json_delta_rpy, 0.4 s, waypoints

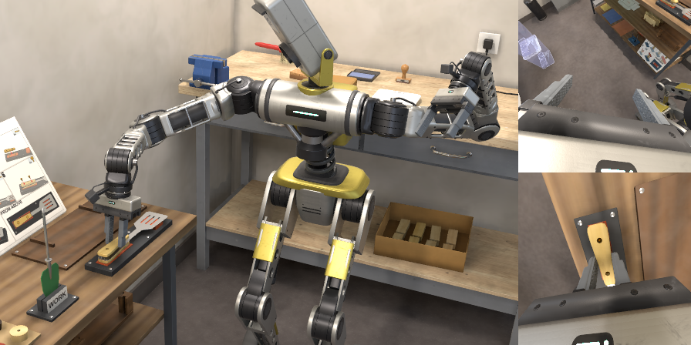R 571 -334 52, 17 0 -99, -1 -100 0, 26. L 192 366 339, 68 -29 -68, -62 -71 -32, 110. Base. Camera 1888 572 960, -85 -34 -41, -38 92 3

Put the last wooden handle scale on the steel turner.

{"right": {"position": {"x": 0.0, "y": 0.0, "z": -2.4}, "grip": 0.00}, "base": {"forward": -0.1, "left": 0.0, "turn_left": 0.0}}
